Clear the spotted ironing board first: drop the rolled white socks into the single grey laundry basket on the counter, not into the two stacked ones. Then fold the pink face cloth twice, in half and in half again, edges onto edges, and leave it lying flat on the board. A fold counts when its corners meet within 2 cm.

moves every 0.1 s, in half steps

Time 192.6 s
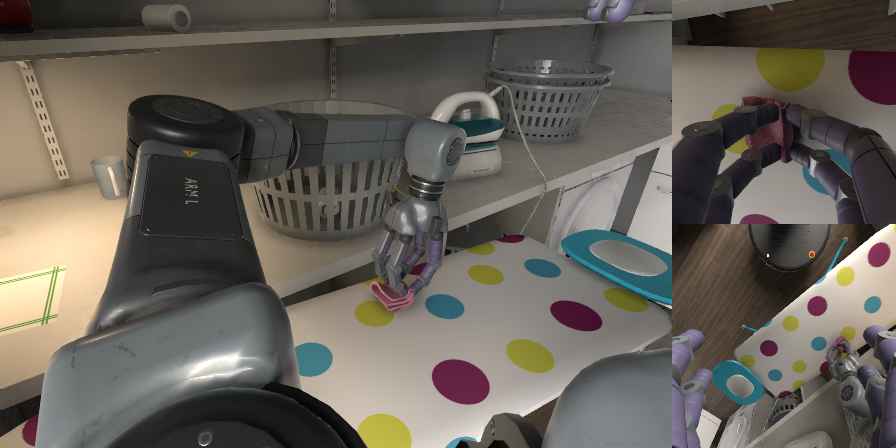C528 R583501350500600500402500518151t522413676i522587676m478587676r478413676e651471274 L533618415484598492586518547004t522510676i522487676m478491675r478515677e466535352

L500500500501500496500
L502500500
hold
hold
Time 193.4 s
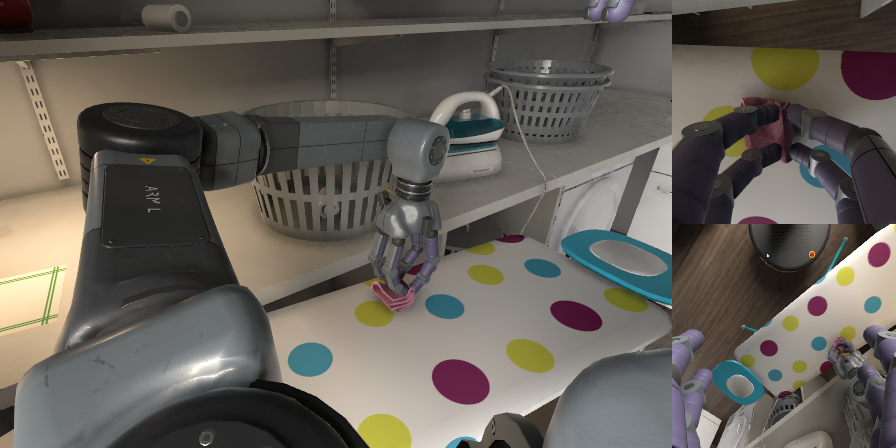C528 R583501350500600500402500518151t522413676i522587676m478587676r478413676e651471274 L533617415495600498588505548004t522510676i522487676m478491675r478515677e457535348

L493498496512500474500
L495500497511500480500
L495504497507500485500
L497504497504500491500
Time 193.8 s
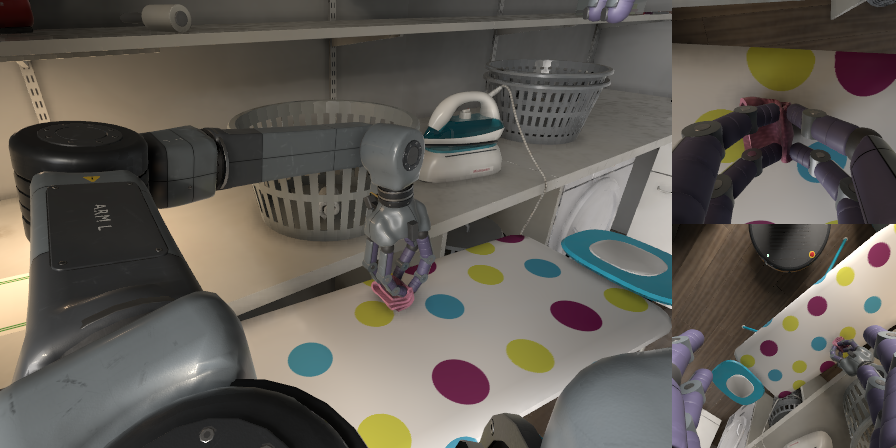C528 R583501350500600500402500518151t522413676i522587676m478587676r478413676e651471274 L532618414511599506587487547004t522511676i522488676m478491675r478515677e446538342

L498504498
L500502500
hold
hold
Lt500502499i500499500m500497501r500502499
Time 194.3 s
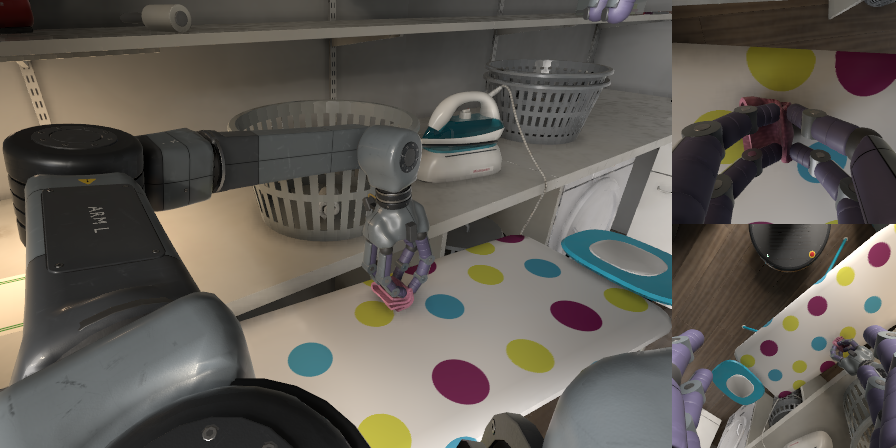C528 R583501350500600500402500518151t522413676i522587676m478587676r478413676e651471274 L532618414512599507587486547004t522511676i522488676m478491675r478515677e445538341

hold
Lt500502499r500502500
Lt500502499r500502499
Lt500502499
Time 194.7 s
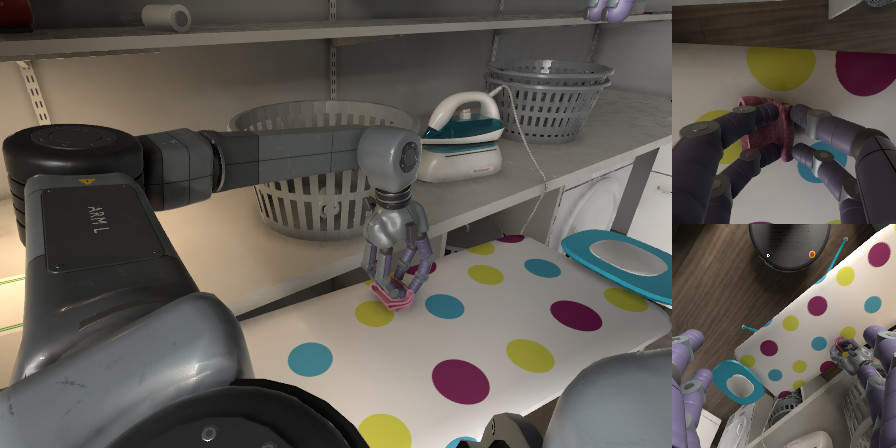C528 R583501350500600500402500518151t522413676i522587676m478587676r478413676e651471274 L532618414512599507587486547009t522515676i522486676m478489676r478518676e445538341

Lt500503499r500502499
hold
Lt500503499r500502499
Lt500504500r500502500
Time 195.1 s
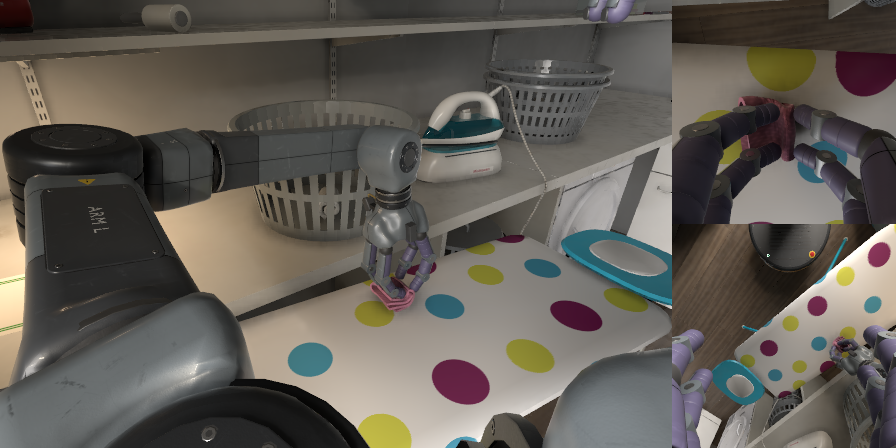C528 R583501350500600500402500518151t522413676i522587676m478587676r478413676e651471274 L532618414512599507587486547013t522519675i522486676m478489676r478520675e445538341

Lt500504500r500503500
Lt500505500r500503500
Lt500505500r500503500
Lt500506501r500503500
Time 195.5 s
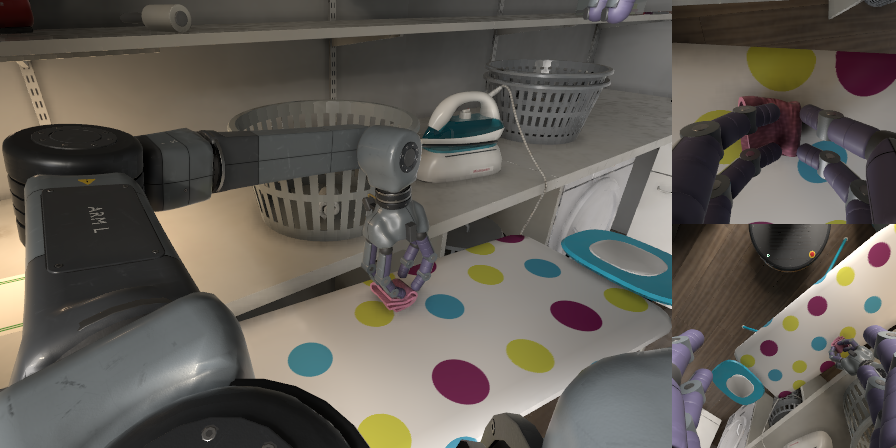C528 R583501350500600500402500518151t522413676i522587676m478587676r478413676e651471274 L532618414512599507587486547018t522524675i522487676m478489676r478523675e445538341

Lt500506501r500504500
Lt500506501
Lt500505500r500504500
L500498500t500505500r500504500
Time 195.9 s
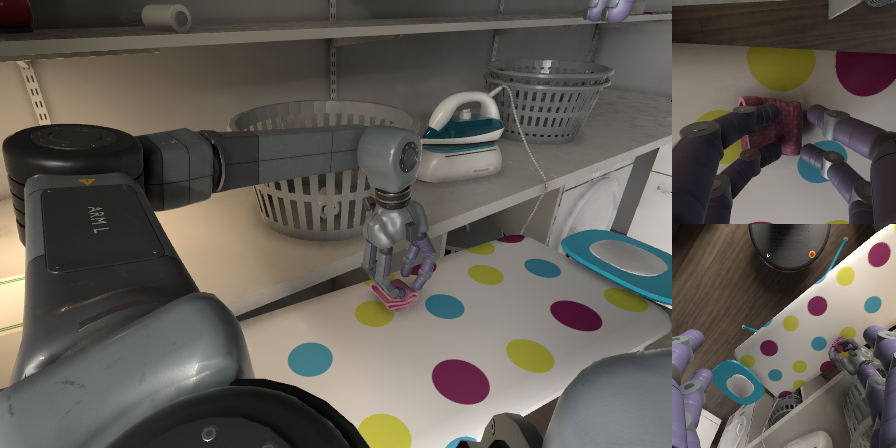C528 R583501350500600500402500518151t522413676i522587676m478587676r478413676e651471274 L532618414512599507587486547025t522531676i522487676m478489676r478527675e445538341

Lt500505500r500504500
L498496500t500505500r500504500
L498494500t500505500r500504500
L500492498t500505500r500504501
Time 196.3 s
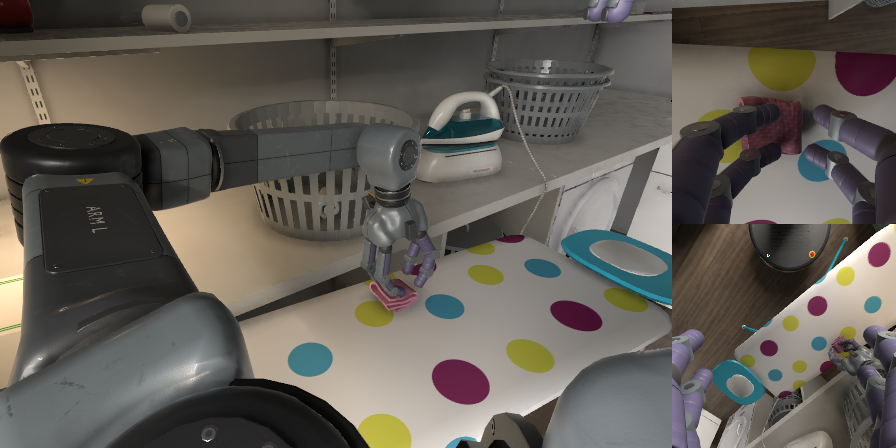C528 R583501350500600500402500518151t522413676i522587676m478587676r478413676e651471274 L532617414512599507587486547032t522538676i522487676m478489676r478533675e444538341

L500492498t500504500r500504500
L498492500r500504500
L498492500r500504500
L498492500r500504500
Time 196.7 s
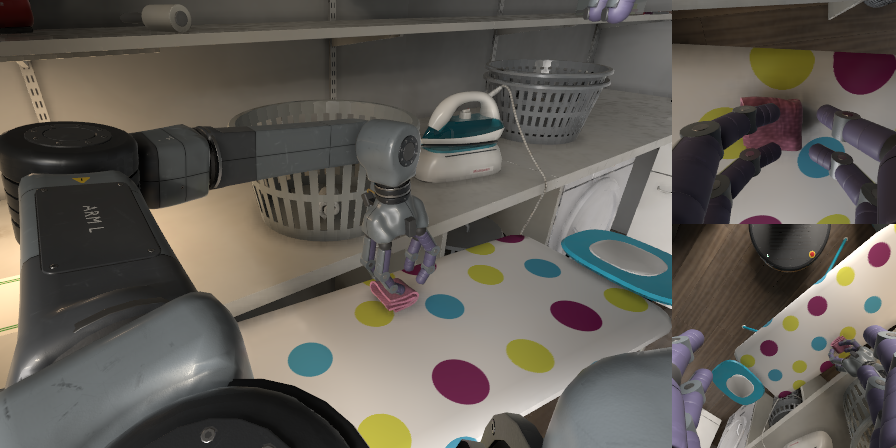C528 R583501350500600500402500518151t522413676i522587676m478587676r478413676e651471274 L532615414512599507587486547035t522541676i522487676m478489676r478537676e444538341

L498490500r500504500
L498488498
L498484498
L498486500
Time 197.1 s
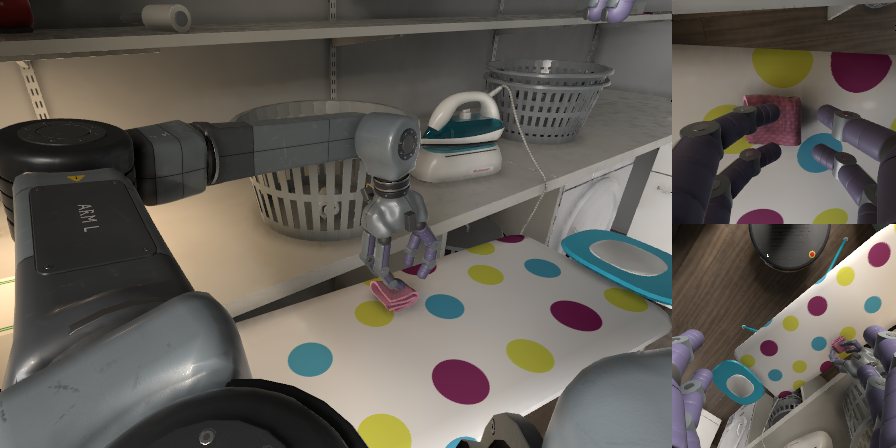C528 R583501350500600500402500518151t522413676i522587676m478587676r478413676e651471274 L531612414512599507587486547035t522541676i522487676m478489676r478540676e443537340

L500494500
hold
hold
L500496500t500496500i500496500m500496500r500496500
L497474497t500500501i500473500m500471500r500501500
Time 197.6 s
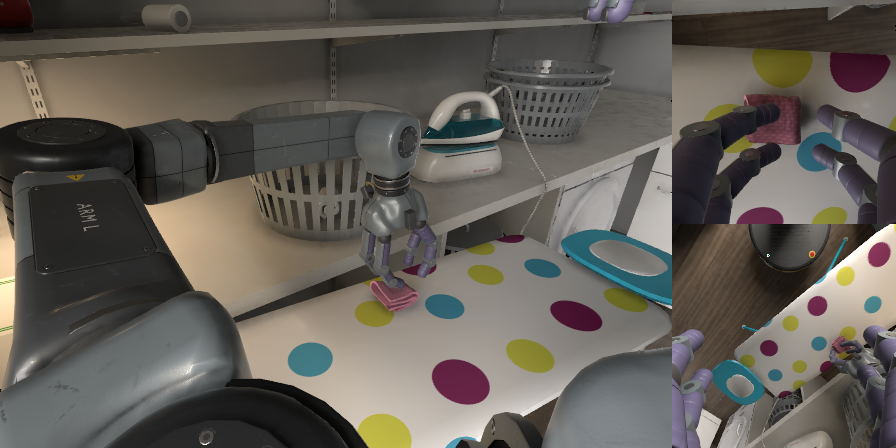C528 R583501350500600500402500518151t522413676i522587676m478587676r478413676e651471274 L531612414512599507587486547035t522541676i522487676m478488676r478540676e443537340

L493450494t500509500i500465500m500463500r500509500e493480492
L488436491500500502500t500511500i500469500m500468500r500511500e492474490
L484430488497500505500e494474490
L478424481493500511500e499472494
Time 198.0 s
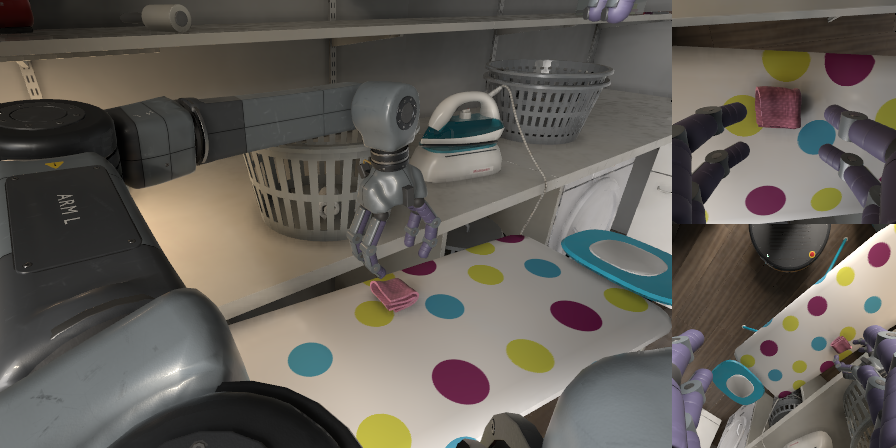C528 R583501350500600500402500518151t522413676i522587676m478587676r478413676e651471274 L529599412510599506587488547077t522549676i522453676m478453676r478548676e442532338

L475420476491500514500i500498500e505468497
L479430477491500514500
L484446482493500511500m500499500
L490472490496500507500
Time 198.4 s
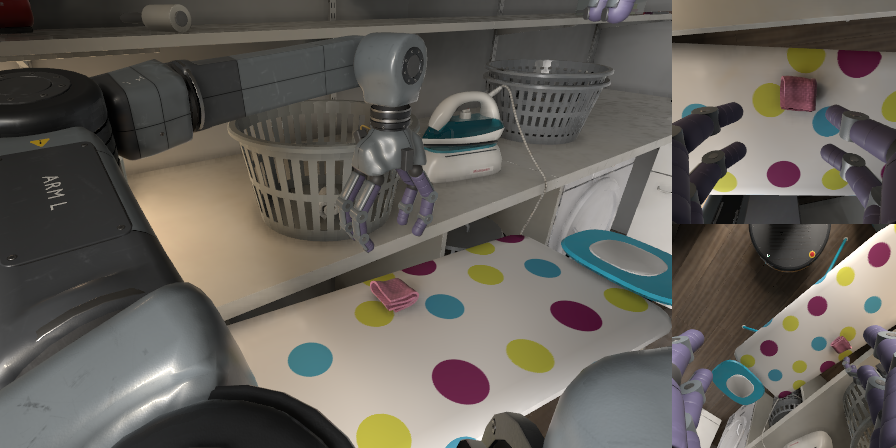C528 R584501350500600500402500518151t522413676i522587676m478587676r478413676e651470274 L524584407501600501588498548080t522549676i522451676m478451676r478549676e442526338

hold
hold
hold
L500500500
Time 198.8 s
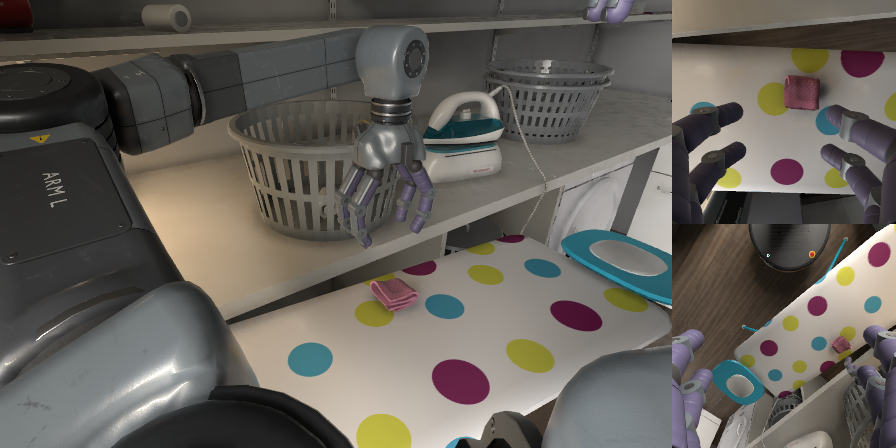C528 R583501350500600500402500518151t522413676i522587676m478587676r478413676e651470274 L523583407500600500588500548080t522549676i522451676m478451676r478549676e443526338

hold
hold
hold
hold
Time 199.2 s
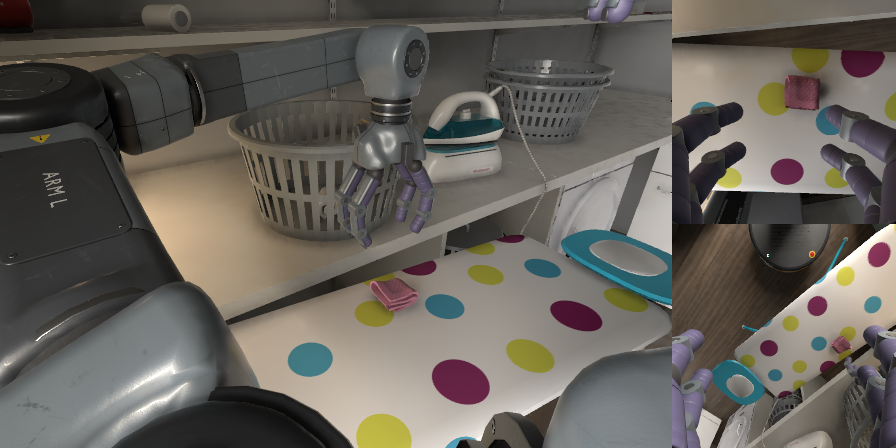C528 R583501350500600500402500518151t522413676i522587676m478587676r478413676e651470274 L523583407500600500588500548080t522549676i522451676m478451676r478549676e443526338

hold
hold
hold
hold
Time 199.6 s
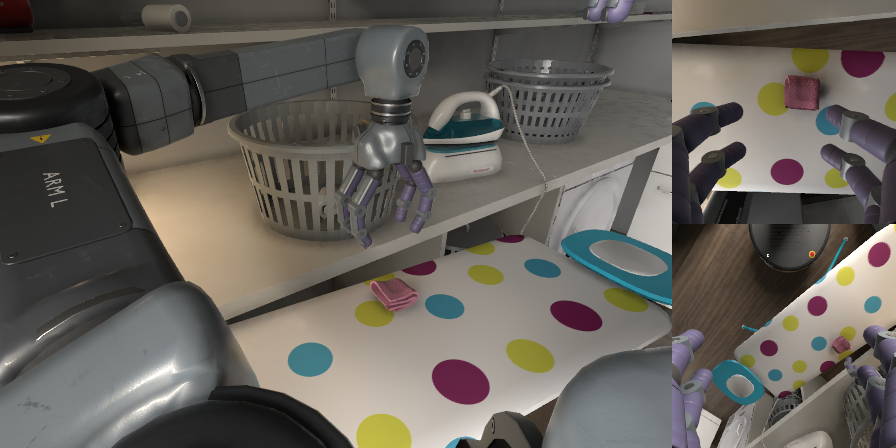C528 R583501350500600500402500518151t522413676i522587676m478587676r478413676e651470274 L523583407500600500588500548080t522549676i522451676m478451676r478549676e443526338

done
